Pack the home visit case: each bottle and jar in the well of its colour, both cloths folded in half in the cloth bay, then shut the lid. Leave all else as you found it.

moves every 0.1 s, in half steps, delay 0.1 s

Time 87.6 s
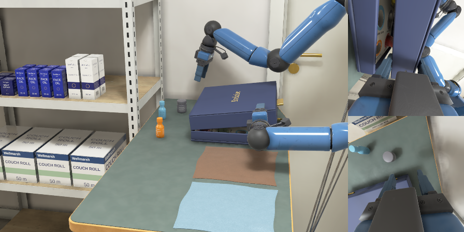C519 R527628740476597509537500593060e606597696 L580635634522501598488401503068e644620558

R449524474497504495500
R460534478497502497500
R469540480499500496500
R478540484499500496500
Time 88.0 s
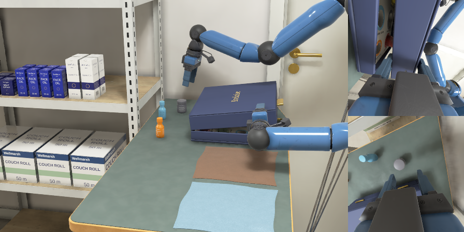C519 R516632735481598508539500592060e597590695 L580635634522501598488401503068e644620558

R485534487498500498500
R490524492498500498500
R493514495
hold
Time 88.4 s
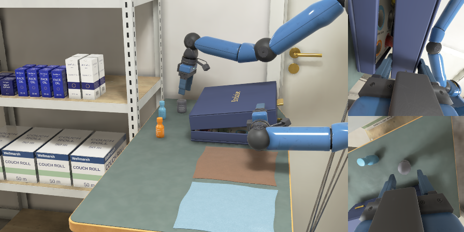C519 R511641731484598507539500592060e593587695 L580635634522501598488401503068e644620558

hold
hold
hold
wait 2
R500502502
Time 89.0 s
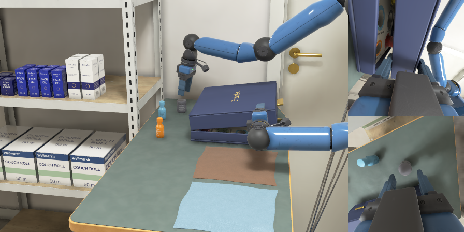C519 R511642731484598507539500592060e593586695 L580635634522501598488401503068e644620558

hold
R500500502
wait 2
R498504500
R498512500
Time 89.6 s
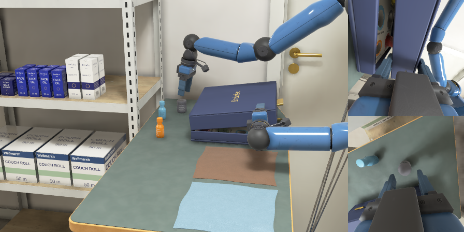C519 R511642731484598507539500592060e593586695 L580635634522501598488401503068e644620558

R496518501
R494524501
R494526501500498500500
R494526501
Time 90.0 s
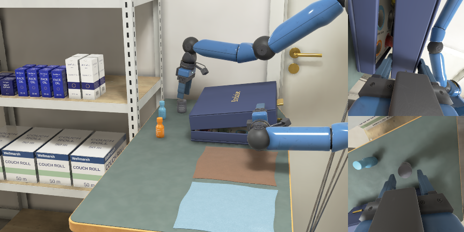C519 R510646731484598507539500592060e592585695 L580635634522501598488401503068e644620558

R494526501
R494526499
R494520499
R498514500
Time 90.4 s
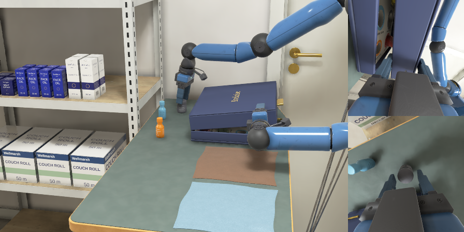C519 R508652731484599506539500592060e590582696 L580635634522501598488401503068e644620558

hold
hold
hold
R500500500
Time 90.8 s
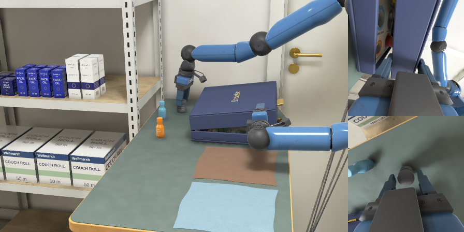C519 R508654731484598506539500592060e589581696 L580635634522501598488401503068e644620558

R500500500502500500497
hold
R500500500500500500500
R500500500498500500497
hold
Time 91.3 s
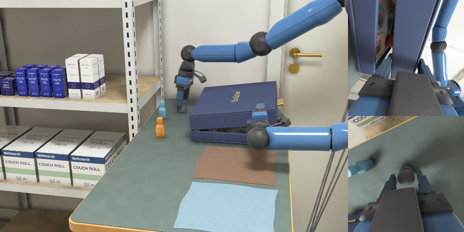C519 R508654731484598507539499592057e589581696 L580635634522501598488401503068e644620558

R500500502500500500497
hold
R500500500500500500497
hold
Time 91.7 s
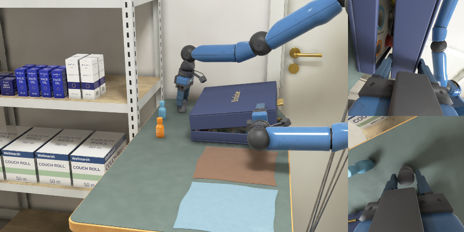C519 R508654732484598507539500592051e589581696 L580635634522501598488401503068e644620558

R500498500500500500497
hold
R500500500500500500497
hold
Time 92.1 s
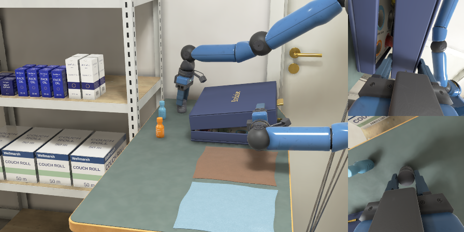C519 R508654731484598507539500592045e589581696 L580635634522501598488401503068e644620558

R500500502500500500497
hold
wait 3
R500496500
R500490502
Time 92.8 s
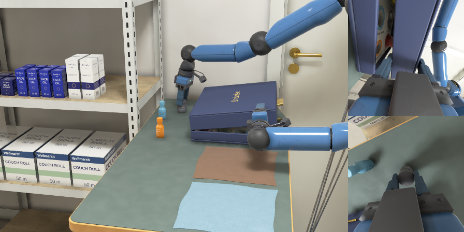C519 R508654732484599507539500592043e589581696 L580635634522501598488401503068e644620558

R500478502
R501468506
R504466511
R510470520500498500500
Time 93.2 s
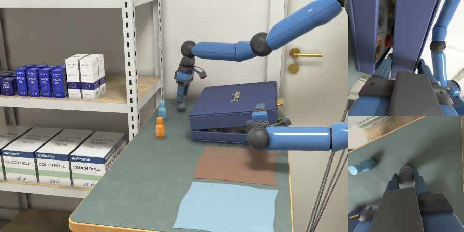C519 R508648733484598507539500592043e590582696 L580635634522501598488401503068e644620558

R519480533500494500500
R525490548500492500500
R528496553500492500500
R530496555500492500500
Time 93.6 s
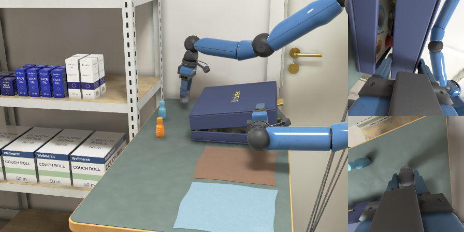C519 R513645741484598506534500594043e592583699 L580635634522501598488401503068e644620558

R532498553500492500500
R531496551500492500500
R535496541500492500500
R540498534500492500500
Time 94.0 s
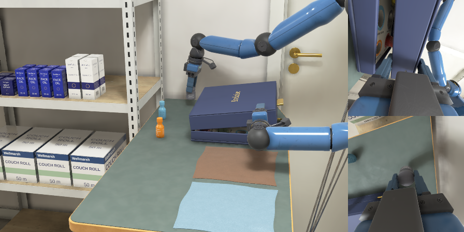C519 R520644752483598505528500596043e596583705 L580635634522501598488401504068e644620558

R546500525
R548500516
R554502505
R557502498
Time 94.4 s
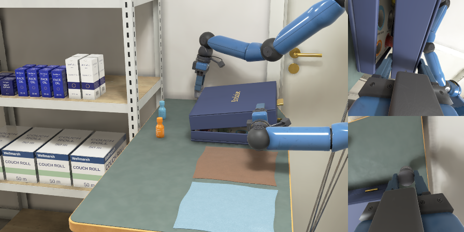C519 R530644757483598504526500597043e603589706 L580635634522501598488401504068e644620558

R560502495
R562502493
R560504491
R554508493
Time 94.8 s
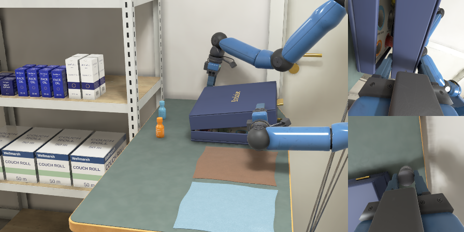C519 R544645755483598505526500597043e613599702 L580635634522501598488401503068e644620558

R540518494
R525528495
R512532499
R502530502
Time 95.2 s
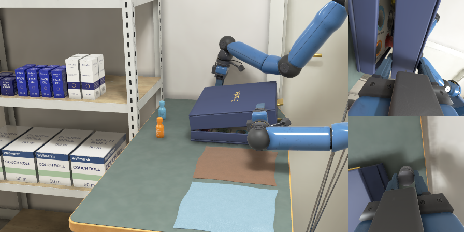C519 R552650753483598504526500597043e620605699 L580635634522501598488401503068e644620558

R500522500
R500514500
R500506500
hold
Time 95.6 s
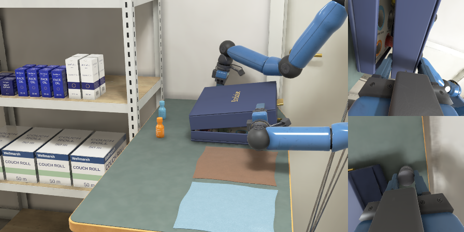C519 R551654754483598504526500597043e621606698 L580635634522501598488401503068e644620558

hold
R500502500500500500516
hold
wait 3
R500500500
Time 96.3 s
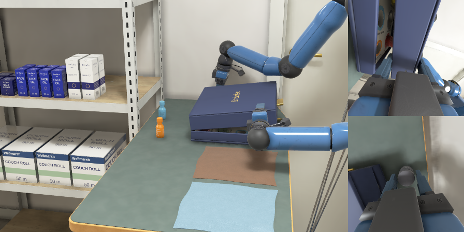C519 R551654754483598505526500597058e621606698 L580635634522501598488401503068e644620558

hold
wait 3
R500494500
R500486500
R500476502500500502500
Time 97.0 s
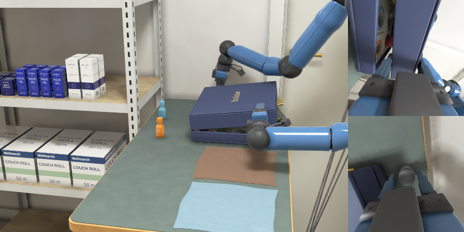C519 R551653753483598505526500597059e621606698 L580635634522501598488401503068e644620558

R500466502
R500456500501500504500
R498446500
R498436500501500504500
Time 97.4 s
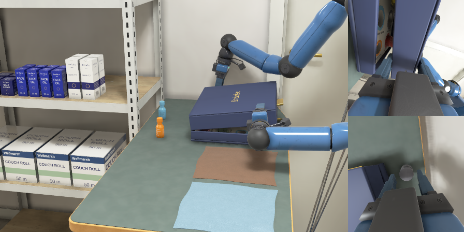C519 R551645754481598505526500597059e621606699 L580635634522501598488401503068e644620558

R496430499501500506500
R492436490501500506500
R483444479501498504500
R471462461501496504500
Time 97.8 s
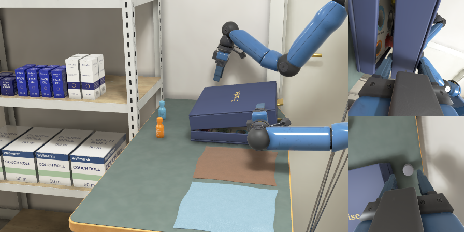C519 R550630752477597506526500597059e619604700 L580635634522501598488401503068e644620558

R460478445501496504500
R453488432501496504500
R450494429499494504500
R448498427499494506500
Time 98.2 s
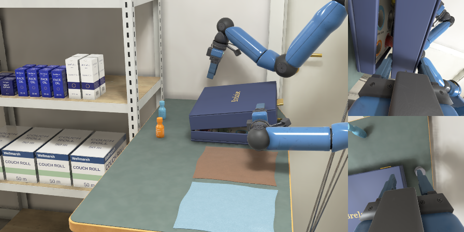C519 R540625739474596507522499597059e615604696 L580635634522501598488401503068e644620558

R448498427501496506500
R450498427501496504500
R450496427499494504500
R450496427499494504500
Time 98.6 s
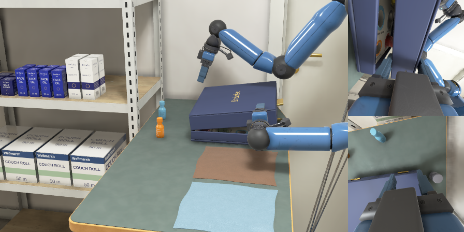C519 R530625725471595506519500598059e611604689 L580635634522501598488401503068e644620558

R451498427501494506500
R451498425501494506500
R453500424501494504500
R455500424500492502500
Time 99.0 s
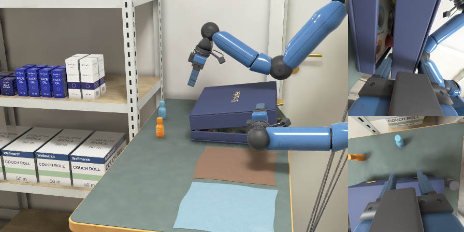C519 R517624706467594505514499599059e607603682 L580635634522501598488401503068e644620558

R459502423498490500500
R458502421498490500500
R460504421500492500500
R460504421500490500500
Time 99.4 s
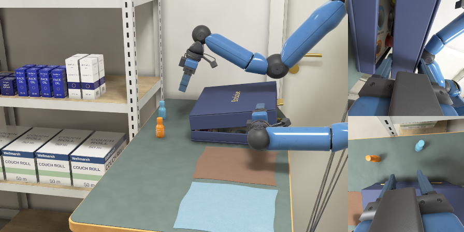C519 R507625688466594503507500600059e601600676 L580635634522501598488401503068e644620558

R463504422500490500500
R463504424498492502500
R464506426498492500500
R467510433500492500500
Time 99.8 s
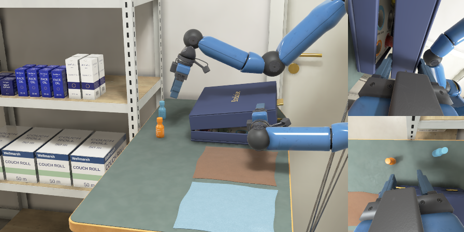C519 R498626671466594500501500600059e595595669 L580635634522501598488401503068e644620558

R470518445500492502500
R475530460
R478534474
R484536483
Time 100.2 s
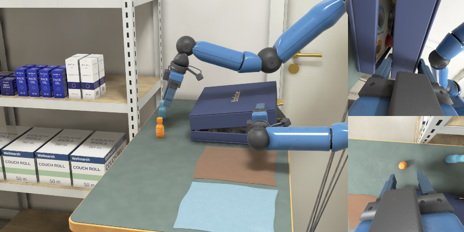C519 R492632660466594499496499600059e591591663 L580635634522501598488401503068e644620558

R487530488
R490520494
R495512497
hold
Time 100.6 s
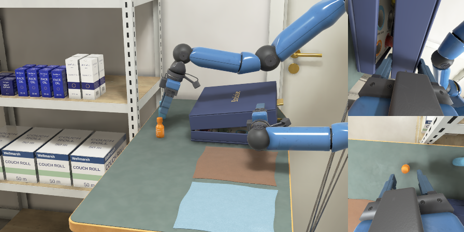C519 R489638657466594499496500600059e589589662 L580635634522501598488401503068e644620558

R500500500
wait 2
R498508500
R496516499
R491522498
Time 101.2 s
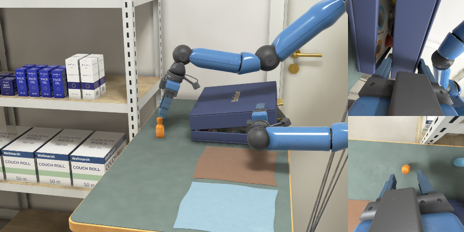C519 R489639657466594499496500600059e588588662 L580635634522501598488401503068e644620558

R489524498
R489528498500500498500
R490528500
R490522500
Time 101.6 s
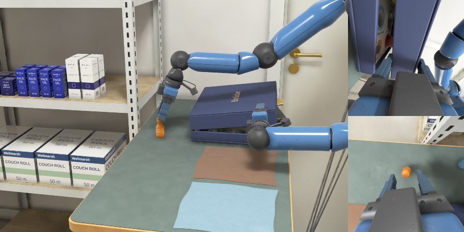C519 R486644657466594499496500600059e586585662 L580635634522501598488401503068e644620558

R494516499
R498508498
hold
hold
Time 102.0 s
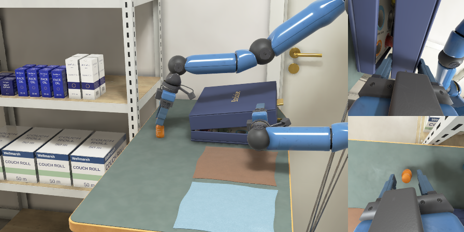C519 R485648656467594499496500600059e584582661 L580635634522501598488401503068e644620558

hold
R500498502500502500497
hold
hold
hold
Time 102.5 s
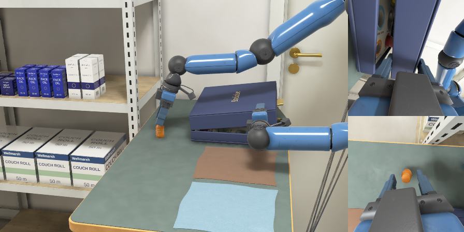C519 R485648657466594499497500600059e584582661 L580635634522501598488401503068e644620558

R500500500500500500497
hold
R500500500500498500497
hold
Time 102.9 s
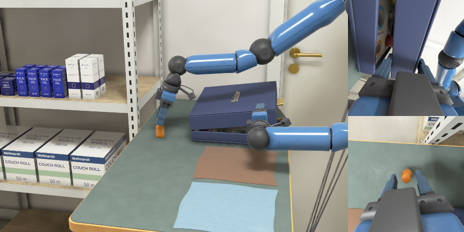C519 R485648656467594499497500600053e584582661 L580635634522501598488401503068e644620558

R500500502498500500497
hold
R502498500500500500497
hold
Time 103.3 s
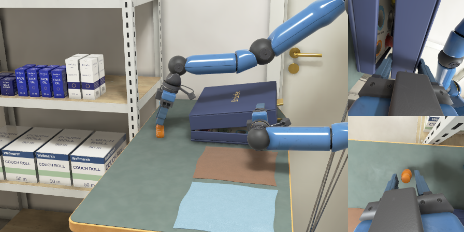C519 R485648657466594498497501600047e584582662 L580635634522501598488401503068e644620558

R500500500500500500497
hold
R500500502500500500497
hold
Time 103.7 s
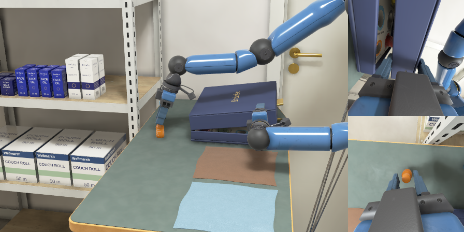C519 R485648656466594499497500600041e584582662 L580635634522501598488401503068e644620558

R500500500500500500497
hold
R500498500500500500497
hold
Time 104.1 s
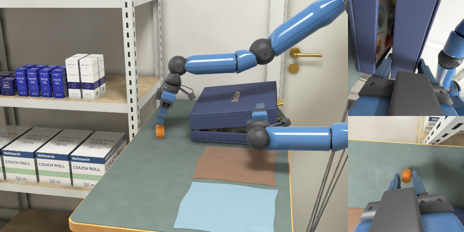C519 R485648656466594499496500600035e584582662 L580635634522501598488401503068e644620558

R502500500500500500497
hold
R500500500500500500497
hold
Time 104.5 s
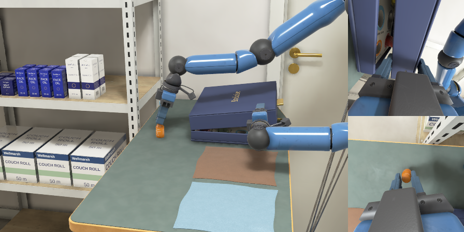C519 R485648656466594499496500600029e584582661 L580635634522501598488401503068e644620558

R500498502500500500497
hold
R500500500500500500497
R500500500
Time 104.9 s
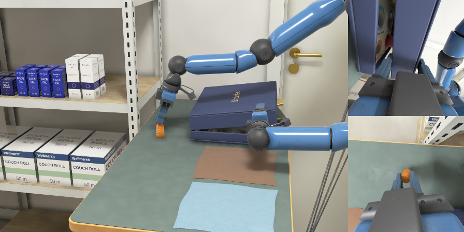C519 R485648657466594499496500600023e584582662 L580635634522501598488401503068e644620558

hold
hold
R500494500
R500488500
R500480500
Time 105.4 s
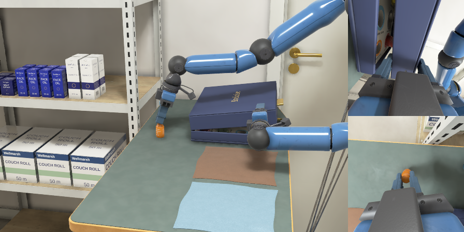C519 R485648656467594499496500600022e584582662 L580635634522501598488401503068e644620558

R502474498
R503476487
R503482475500496500500
R503490465500494500500
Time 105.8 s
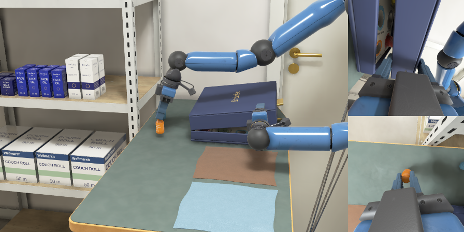C519 R485643655467594499496500600022e584583661 L580635634522501598488401503068e644620558

R505496458500494500500
R507498456500494500500
R505498456500494500500
R505500456500492500500
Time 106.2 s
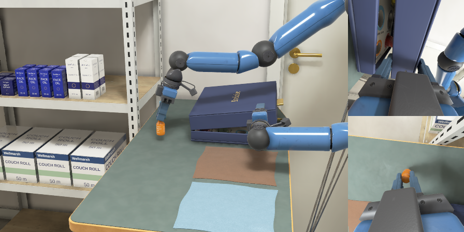C519 R486642646467594497492500600022e585583657 L580635634522501598488401503068e644620558

R507500456500492500500
R507498456498494500500
R505498456498494500500
R504506462500494500500
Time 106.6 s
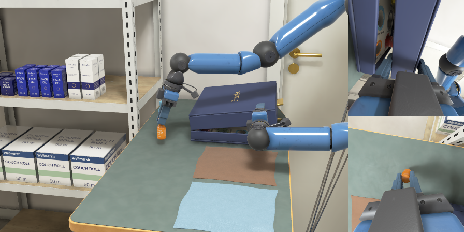C519 R487642636467594495487500599022e585583653 L580635634522501598488401503068e644620558

R504514471500494500500
R503520485
R501524496
R500520500
